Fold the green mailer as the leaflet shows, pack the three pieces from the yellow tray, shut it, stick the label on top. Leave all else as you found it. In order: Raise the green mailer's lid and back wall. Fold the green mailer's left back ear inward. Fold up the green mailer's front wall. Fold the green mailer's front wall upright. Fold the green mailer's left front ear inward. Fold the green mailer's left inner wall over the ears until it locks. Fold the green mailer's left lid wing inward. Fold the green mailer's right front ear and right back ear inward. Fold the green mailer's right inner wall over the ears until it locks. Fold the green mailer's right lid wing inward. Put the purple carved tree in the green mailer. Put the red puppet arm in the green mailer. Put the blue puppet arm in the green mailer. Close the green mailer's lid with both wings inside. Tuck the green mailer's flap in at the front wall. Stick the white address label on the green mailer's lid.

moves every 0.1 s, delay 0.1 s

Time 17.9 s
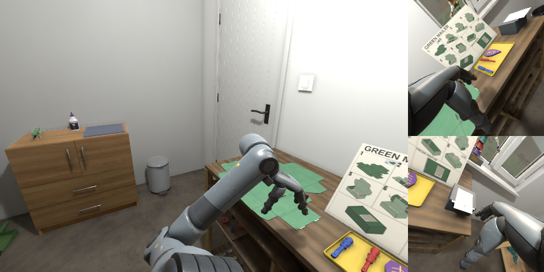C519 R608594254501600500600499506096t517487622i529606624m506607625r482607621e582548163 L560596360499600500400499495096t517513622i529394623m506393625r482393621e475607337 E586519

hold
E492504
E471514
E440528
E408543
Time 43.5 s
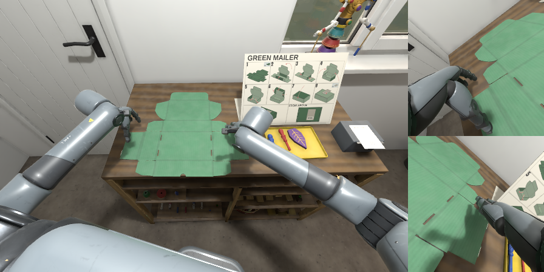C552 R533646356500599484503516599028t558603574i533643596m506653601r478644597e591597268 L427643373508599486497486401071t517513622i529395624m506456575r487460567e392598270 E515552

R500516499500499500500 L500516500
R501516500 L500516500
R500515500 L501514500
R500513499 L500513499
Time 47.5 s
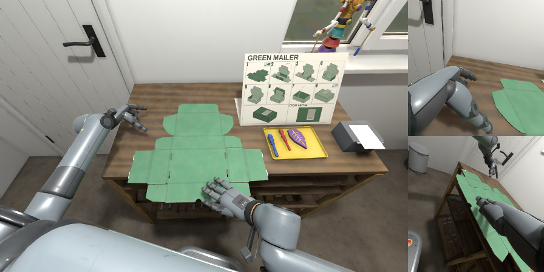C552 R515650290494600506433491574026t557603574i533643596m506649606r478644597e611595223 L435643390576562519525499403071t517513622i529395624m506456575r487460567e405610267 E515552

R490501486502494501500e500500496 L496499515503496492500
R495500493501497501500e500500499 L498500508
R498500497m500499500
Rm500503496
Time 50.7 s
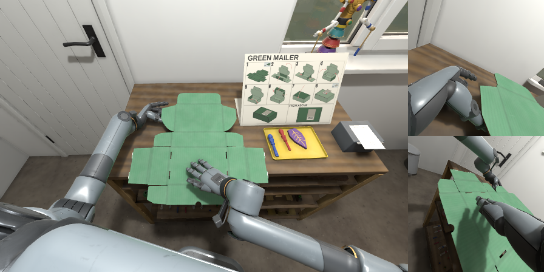C552 R501655314492599511439487578028t557603574i533643596m506653602r478644597e596608241 L458648400591537519521500402071t517513622i529395624m506456575r487460567e419615279 E515552

R498522502
R500522500
R501523499m500498502
R501523498
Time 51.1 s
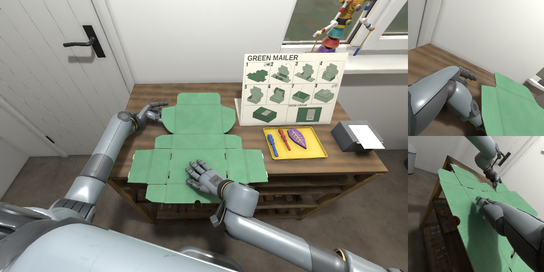C552 R500661316490599514439483578031t557603574i534644595m506657597r478646595e594610239 L458648400591537519521500402071t516513622i529395624m506456575r487460567e419615279 E515552

R501520498 L499500501500500500500t502500500
Rm500493509
Rm500491511 Lt502501500
Rm500490513
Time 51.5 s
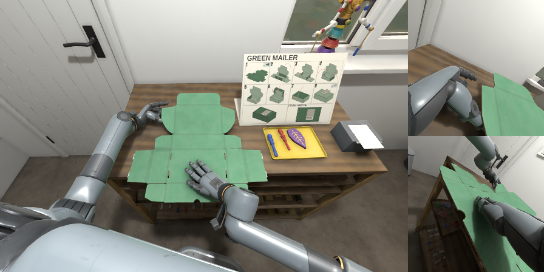C552 R500664316487598517440478577033t557603574i534647591m506659593r478648592e592612236 L458647400591537519521500402070t516512622i529395624m506456575r487460567e419615279 E515552

Ri499495507m500489513r501495507 L499501501t502502499
Ri499494508m500488514r501494507 L501499500500502501500
Ri499493508m500487515r501493508 L505495497499508502500
Ri499493508m500487515r501492510 L510489493499512502500
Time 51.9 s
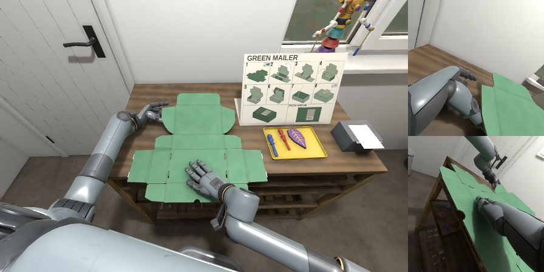C552 R500663316487598518440478577032t557603574i534646592m506658595r478647593e592612236 L459646399591539515515501401071t516513621i529395624m506456575r487460567e418614280 E515552

Ri499493508m500486515r501493508 L514483487499515502500
Ri499491509m500488514r501492509 L517480482499516503500t503502500
Ri499491509m500487514r501492509 L519483480499517504500
Ri499491509m500487514r501492509 L520489479499517504500t504504499
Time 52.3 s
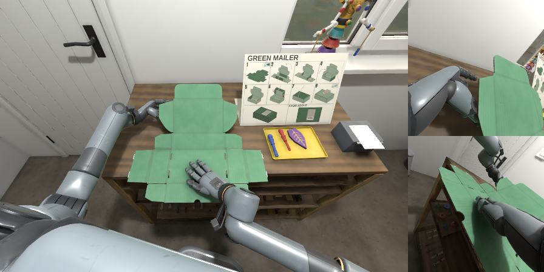C552 R500663317487597519440477577030t557603574i533644594m506656597r478646595e592612235 L466639391590543493492501400068t516510623i529395624m506456575r487460567e414611282 E515552

Ri499493508m500485515r501492509 L521494479500517505500t504505498
Rm500485515r501492508 L521500478501516506500t504506498
Ri499493508m500485515 L519504477501516507500
Ri499491509m500485515r501492508 L520509475501515508500
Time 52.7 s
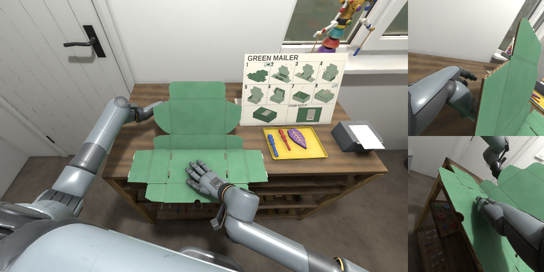C552 R500663317487597519440477577029t557603574i533643595m506655599r478644597e592612235 L474637380581551471466501406075t518517620i529395624m506456575r487460567e412609284 E515552

R504517496m500484516 L520512473503514508500
L519514469503511507500t501494502
Ri499491509m500484516 L517516468503505505500t499489504
Ri499491510m500483516 L515516471503500503500t498485506
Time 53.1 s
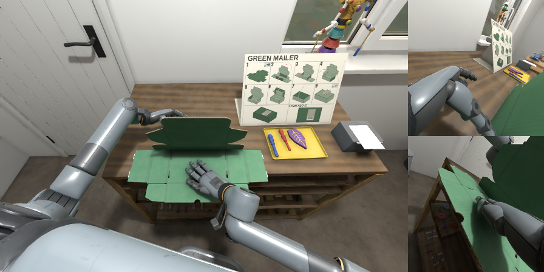C552 R500663317486597519440477577029t557603574i533642596m506654599r478644597e592612235 L480642367569560460450499413077t520519619i529395624m506456575r487460567e410610280 E515552

L511514477t498492503
Ri499492509m500483517 L505509488t498498500
Rm500483517 L499501503t498501499
R504518496i499493508m500482517 L495497515t498504498
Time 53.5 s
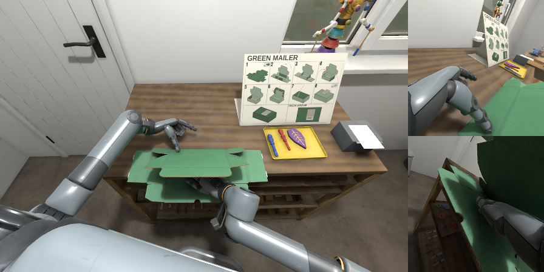C552 R500662317486597519440477576028t557603574i533643597m506654600r478644598e592612236 L482644361568562461450500413070t518512621i529395624m506456575r487460567e409611275 E515552

Ri499492508m500484515 L490493525t498505498
Ri499490510r501494507 L488493529500498500500
Ri499489510m500484515 L489496530500497500500
Ri499491508m500483516r501494506 L492499528
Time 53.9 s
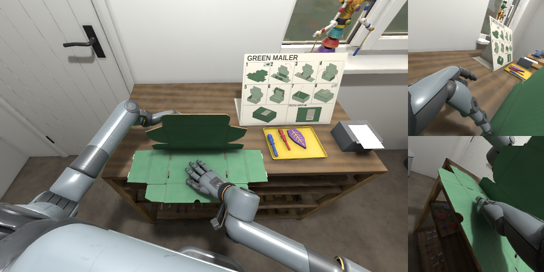C552 R500662317486597519440476576028t557603574i533642598m506654601r478643598e592612236 L478641372569562462452500412074t516516619i529395624m506456575r487460567e411609284 E515552

Ri499492507m500482516 L496501522500498500500
Ri499493506r501495505 L498502515500498500500t500500501
L500502507t501499501
Ri499493507 Lt501498502
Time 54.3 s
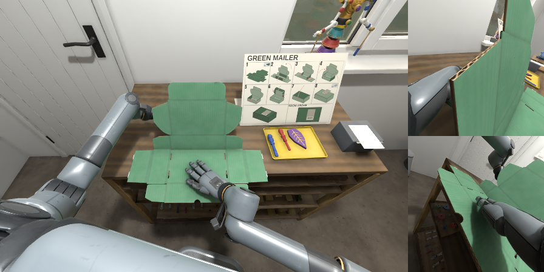C552 R500662317486597519440477577028t557603574i533642597m506654601r478643598e592612236 L477642379570562464454500411074t516515620i529395624m506456575r487460567e413607289 E515552

Ri499492508 L500501501t501498502
Rr501495505
Ri499492508m500481517
Rr501496505
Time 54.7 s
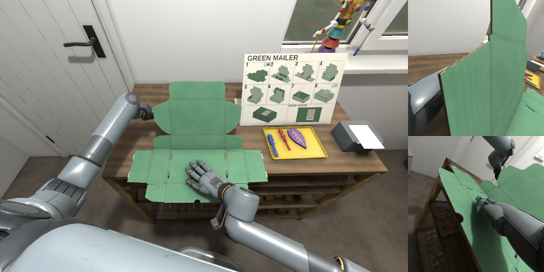C552 R500662317486597519440477577028t557603574i533642597m506654600r478643598e592612236 L477642379570562464454500411071t517513622i529395624m506456575r487460567e413607289 E515552

Rr501496504 L499502503
Ri499493508
hold
Ri499494507m500480517
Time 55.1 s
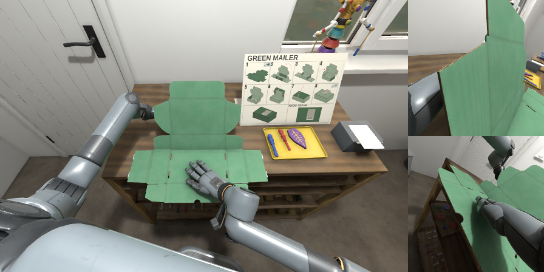C552 R500662317486597519440477577028t557603574i533642597m506654600r478644598e592612236 L477642379570562464454500411071t517513622i529395624m506456575r487460567e413607289 E515552

hold
Ri499494506
Ri499495506m500480518 L495501502t500490502i499509501
L486501504501500500500t500485504i499513504m500500499r500500499
Ri499494506 L474502505t501471503i498526503m500500497r500500497
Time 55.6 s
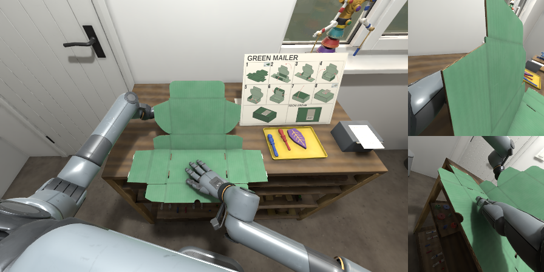C552 R500662317486597519440477576029t557603574i533643597m506654600r478644597e592612236 L474642380570562465454501411059t517505624i528402626m506456575r487460567e413607289 E515552

Ri499490509m500479519r501496505 L462503505501501500500t500499500i500500499m500500501r500499500
Ri499491508 L454502505502502501500t500499500i500499500m500500501r500500501
Ri499494505m500478519r500497504 L451502505t500485499i499513499m500500498r500500499
Ri499495505 L455504500501501501500t500502499i500500499m500499500r500500501
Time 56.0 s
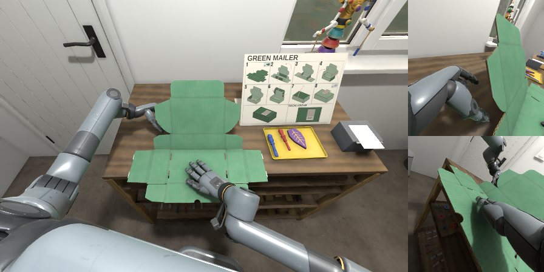C552 R500662317486597519440477577028t557603574i533642597m506654601r478644598e592612236 L456642382569563465453503412041t517492626i527413628m506456574r487460566e409603291 E515552

Ri499494506 L466507490502502502500t500491500i499510499m500500499r500500499
Ri499495506r500498503 L480510480501503503500t500516498i502485498m500500502r500500501
Rm500478519 L493512472500503504500
Ri499494506r500498502 L500513469500503504500r500500501e486504471
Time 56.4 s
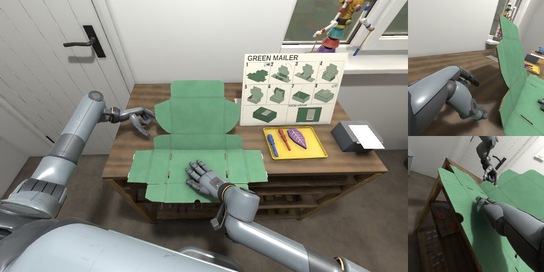C552 R500662317486597519440477577028t557603574i533642596m506654600r478644597e592612236 L446645376566566464450503413045t517495625i527411626m506456574r487460566e405603287 E515552

Ri499495506r501496504 L502514468500503504500
Rm500477520r500497502 L501511469502504505500
L500505474505506506500
Ri499496504r500498501 L500499478508507508500
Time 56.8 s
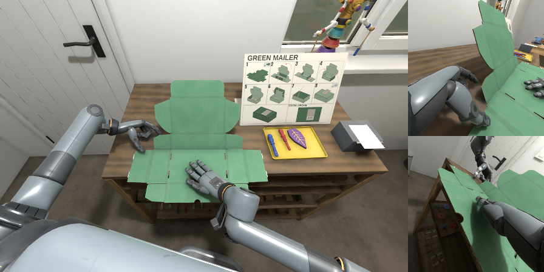C552 R500662317486597519440477577028t557603574i533642597m506653601r478643599e592612236 L445650360557573463444502417056t517503624i528404625m506456575r487460567e398604272 E515552

Rr500498501 L499494483510508509500
Rr500498500 L498492487511509510500
Ri499495505 L498492489511509510500
Ri499495505r500498500 L500492490512509510500
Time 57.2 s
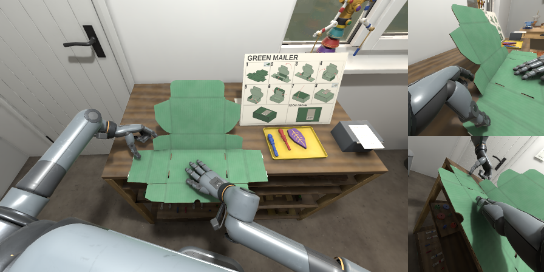C552 R500662317486597519440477577028t557603574i533642597m506654600r478644597e592612236 L444647353541586471433507426057t517503624i528403625m506456575r487460567e393601264 E515552

Rm500476520r500496501 L503493492512509510500i500501500
Rr500497501 L505494493512509510500
Rr500499501 L506494494512509510500
Rr500499502 L507494495512509509500
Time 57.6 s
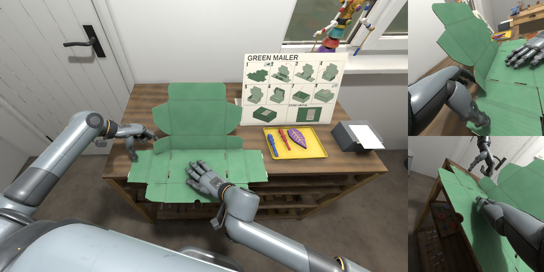C552 R500662317486597519440477577028t557603574i533642597m506654600r478642596e592612236 L445644350526595483424509435056t517503623i528405625m506456575r487460567e391599260 E515552

Rm500475520 L508495496512509509500
Ri499496505r500499502 L509496496512509509500
Rm500475521 L511497497513509509500i500499500
Rr500498503 L512497498514509508500
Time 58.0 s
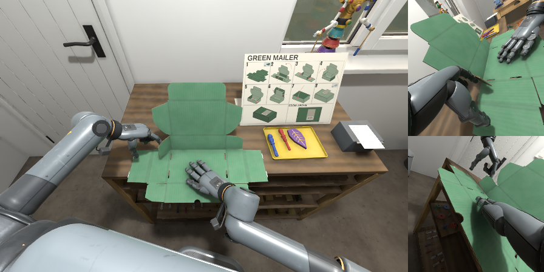C552 R500662317486597519440477577028t557603574i533643597m506654600r478643597e592612236 L448642348510600502414509450056t517503623i528405625m506456575r487460567e389597256 E515552

L513497498514508508500i500499500
Ri499496505m500474522r500497504 L516498500513508507500i500499500
Rr500498503 L521501504513509506500
Ri499495505 L523502507512508505500
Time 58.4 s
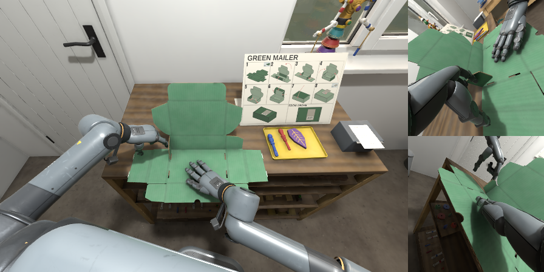C552 R500662317486597519440477577029t557603574i533643597m506654600r478643597e592612236 L454640348502598520408509462056t517503623i528405625m506456575r487460567e389597254 E515552

Ri499493507m500473522r500497504 L521502507509507504500
Ri499494505r500498503 L514502502505505502500i500497499
Ri499496504 L503501491
Rr500500501 L497500481498500501500
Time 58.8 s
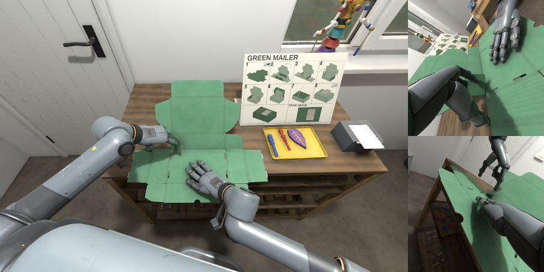C552 R500662317486597519440477577028t557603574i533642597m506653601r478643598e592612235 L461641348499595531405509471057t517503623i528404625m506456575r487460567e390598254 E515552

L495498475496501503500
Ri499496504m500473522r500500501 L497498476494502506500
Rm500472522r501496504 L501499481492502510500
Rr501495505 L504505487492501511500i500501500
